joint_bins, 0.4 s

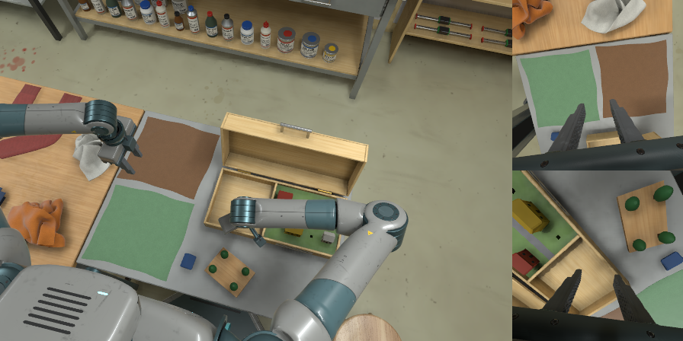R joints 71 33 -102 131 -127 78 62, 431 -76 122, 15 13 -98, -66 75 0, 63. L joints 91 56 -98 125 -94 84 -20, 494 275 254, 0 0 -100, 100 1 0, 49. Torso joints 838. Base. Camera 137 -209 1265, 39 10 -92, 26 -97 0

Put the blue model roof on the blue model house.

127 101 117 136 124 128 107 126 128 128 128 128 128 128 128 97 128 128 128 128
